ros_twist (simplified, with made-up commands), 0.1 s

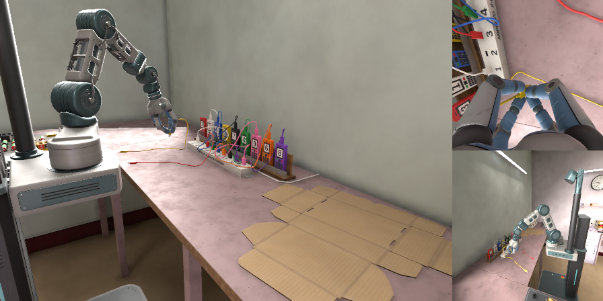R 483 323 98, 30 -4 -95, -57 79 -21, 10, tips 0 -20 155, 7 0 152, 0 9 152, -19 0 156. Base. Camera -42 -921 416, 54 79 -30, 83 -56 1

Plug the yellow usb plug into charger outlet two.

twist: {linear: {x: 0.125, y: -0.063, z: -0.024}, angular: {x: -0.07, y: -0.71, z: 0.21}}
gripper: {position: 0.000}
thumb: {thumb_x: 0.000, thumb_y: 0.000, thumb_z: 0.000}
index: {index_x: 0.000, index_y: 0.000, index_z: 0.000}
middle: {middle_x: 0.000, middle_y: 0.000, middle_z: 0.000}
ring: {ring_x: 0.000, ring_y: 0.000, ring_z: 0.000}
cmd_vel: {linear: {x: 0.000, y: 0.000}, angular: {z: 0.00}}
